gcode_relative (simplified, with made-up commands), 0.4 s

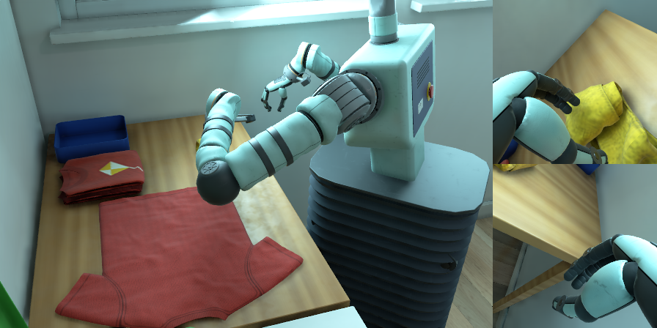R 421 -152 846, 0 0 -100, 94 35 0, 19, tips 13 24 105, 18 56 105, 4 55 105. L 471 134 846, 8 -6 -100, -78 62 -10, 57, tips 13 -4 104, 18 -74 105, 3 -74 105. Base. Camera -192 1156 1536, 41 -74 -53, -88 -48 0

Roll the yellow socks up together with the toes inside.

T1 G91 G1 X0.0 Y0.0 Z0.0 A0.0 B0.0 C0.0 S19.2
T2 G91 G1 X19.3 Y-15.1 Z11.5 A7.7 B10.3 C0.7 S57.0
